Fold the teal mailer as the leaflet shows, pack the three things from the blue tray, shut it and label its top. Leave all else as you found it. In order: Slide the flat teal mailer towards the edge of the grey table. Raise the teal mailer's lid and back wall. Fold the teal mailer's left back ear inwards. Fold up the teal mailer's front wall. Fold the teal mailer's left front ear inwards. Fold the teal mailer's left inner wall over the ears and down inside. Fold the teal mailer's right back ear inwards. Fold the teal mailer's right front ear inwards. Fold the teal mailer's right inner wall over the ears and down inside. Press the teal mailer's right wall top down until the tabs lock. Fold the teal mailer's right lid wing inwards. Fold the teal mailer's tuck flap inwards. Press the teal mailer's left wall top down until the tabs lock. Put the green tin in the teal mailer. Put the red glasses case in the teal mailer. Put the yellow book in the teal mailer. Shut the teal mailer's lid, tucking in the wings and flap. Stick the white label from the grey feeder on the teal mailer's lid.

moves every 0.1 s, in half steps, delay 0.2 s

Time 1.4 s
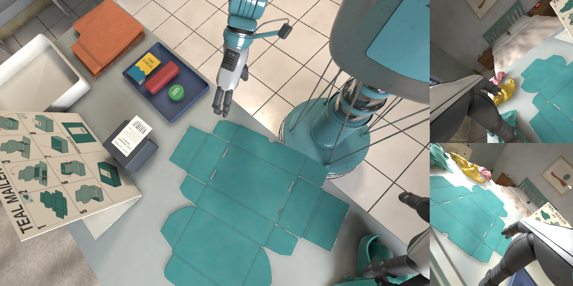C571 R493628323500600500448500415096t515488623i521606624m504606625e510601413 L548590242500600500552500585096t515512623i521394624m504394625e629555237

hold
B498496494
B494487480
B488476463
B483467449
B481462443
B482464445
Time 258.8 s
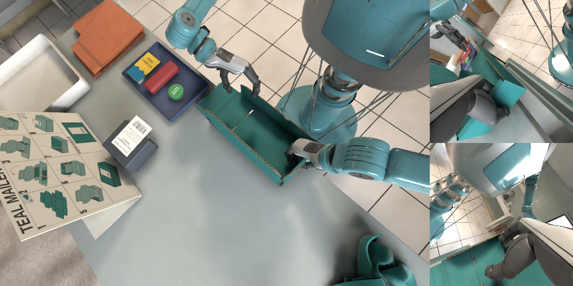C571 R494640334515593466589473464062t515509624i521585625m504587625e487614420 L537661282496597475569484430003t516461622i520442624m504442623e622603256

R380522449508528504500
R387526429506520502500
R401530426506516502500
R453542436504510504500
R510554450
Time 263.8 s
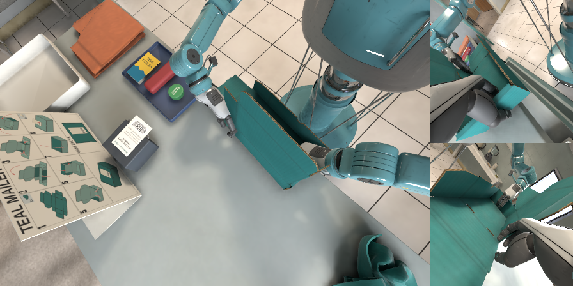C571 R483657313501596473568479430025t512540623i525582625m503578624e491620406 L540661279498597474570483431004t516465623i521447621m504445622e625602255

R490514492504496502500 L498508510500498494500
R490516492504496502500 L498508510500498494500
R492514490504498502500 L497510512500498494500
R492516490504498502500 L497510512500498494500
R492514492504498502500 L499510512500498494500
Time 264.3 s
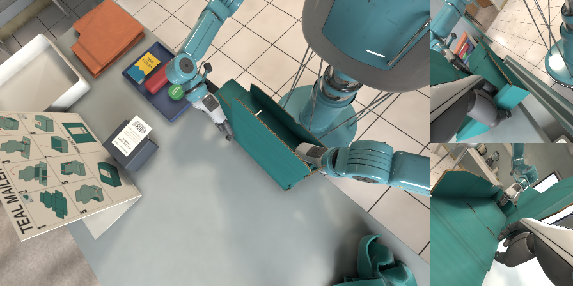C571 R482660311505596474571478433025t513541623i525583625m503578624e490619401 L540661279502596473571480433004t516465623i521447621m504445622e622602255

R496510494
hold
hold
hold
L500512508500502498500
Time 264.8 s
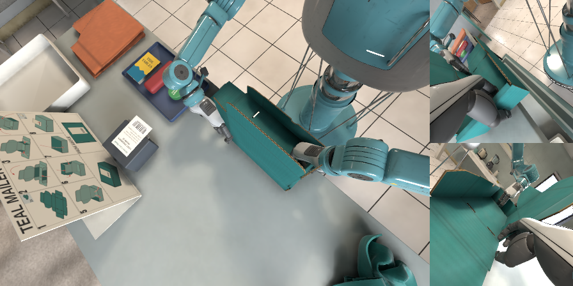C571 R480662310508596475572477434024t513542623i525584625m503578624e490618397 L540662279506596473572477434004t516465623i521447621m504446622e621602255

L500516508498500496500
L498518508498500496500
L498522508498500494500t503470486i499508497m500502499
L498524506498500494500
L498526506498500494500
hold
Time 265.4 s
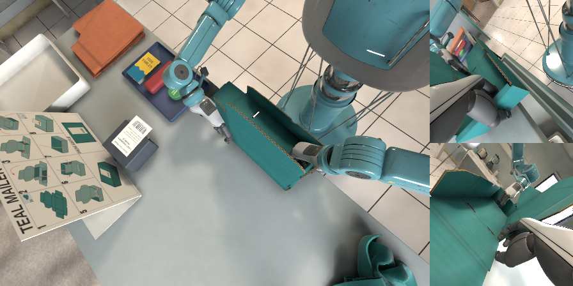C571 R480662310508596475572477434024t513542623i525584625m503578624e490618397 L540662279507596471571475434004t516466623i521448621m504446621e619602255

L500526506498500496500
R500504496504500506500
hold
hold
Lt503471488
